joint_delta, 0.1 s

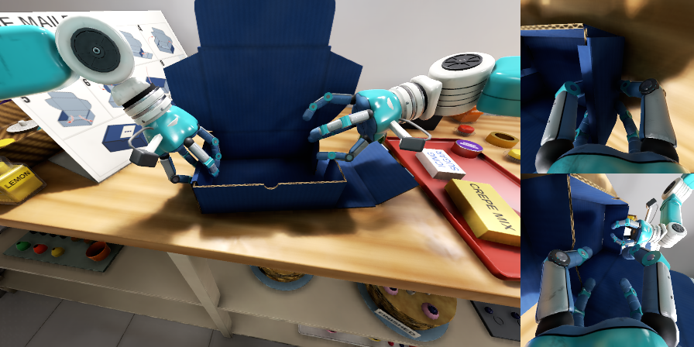R joints 44 47 -57 85 133 -50 -46, 458 -100 101, -5 92 -38, 62 33 72, 59, tips 0 -36 123, 36 0 124, 0 36 123, -36 0 123. L joints 46 39 -55 98 72 -70 15, 435 101 37, 2 -44 -90, -75 59 -31, 29, tips 0 24 121, 19 0 121, 0 -18 120, -24 0 121. Torso joints 530. Base. Head 0 41. Camera 159 0 272, 75 0 -66, 0 -100 0

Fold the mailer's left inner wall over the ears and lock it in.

R496493500487503493493502t500498500i500500500m500500500r491500501 L497501499499500501498499t500499500i498500500m500501500r502500499
